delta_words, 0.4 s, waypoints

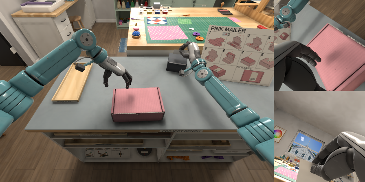R 246 349 617, -26 44 86, 14 -86 49, 0, tips 15 41 124, 20 52 125, 5 54 125. L -90 396 392, -7 100 0, -100 -7 0, 78, tips 15 0 125, 21 -93 125, 4 -94 126. Base. Head 0 48. Camera 1331, 0 74 67, 100 0 0

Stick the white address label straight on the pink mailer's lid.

R left 38 up 22 near 46 tipaway 1 ccw 3t501509497i500494498m500497498 L right 0 open 1t500500500i500500500m500500499 B500500500
